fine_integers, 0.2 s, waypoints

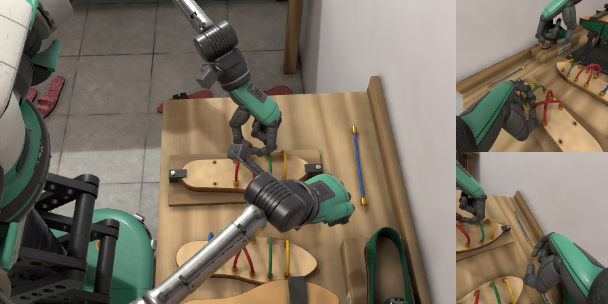R 626 -127 994, 0 0 -100, 80 60 0, 8, tips 18 31 106, 18 63 108, 6 43 74, -10 40 66, -22 39 59. L 530 39 929, -17 -41 -89, -95 32 3, 0, tips 18 -38 106, 24 -51 108, 7 -45 63, -10 -43 56, -22 -42 51. Base. Camera 511 -521 1813, -3 54 -84, 100 0 -3
62620,-12667,99406,14075,28071,-25,777,1764,3064,10621,1789,6343,10797,648,4339,7425,-972,3995,6559,-2158,3913,5910,53035,3921,92932,16042,-22082,3418,0,1831,-3785,10591,2352,-5060,10800,657,-4465,6267,-1038,-4256,5595,-2178,-4176,5066,0,0,0

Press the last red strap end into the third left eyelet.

62663,-12690,99393,14076,28072,-26,793,1688,3038,10641,1790,6322,10797,646,4341,7437,-978,3996,6574,-2115,3961,5876,53060,4023,92290,16047,-22075,3390,0,1782,-4473,10201,2044,-4339,10300,659,-4439,6329,-1061,-4286,5584,-2103,-4093,5122,-2,8,0
